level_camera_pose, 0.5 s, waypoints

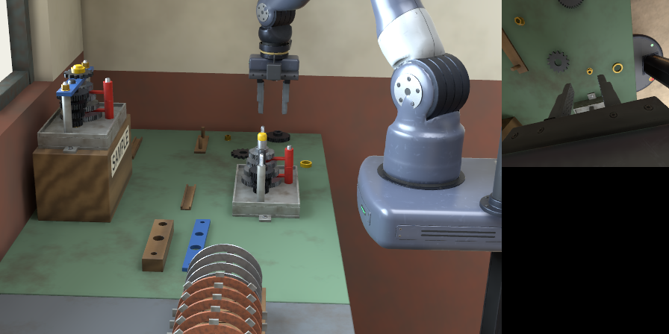R 60 541 1781, 0 100 0, 100 0 -3, 43. Camera 669, 1 36 93, 100 -2 0
R515635695500600500600500497043

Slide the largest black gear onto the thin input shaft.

R520654734500600501600500497043
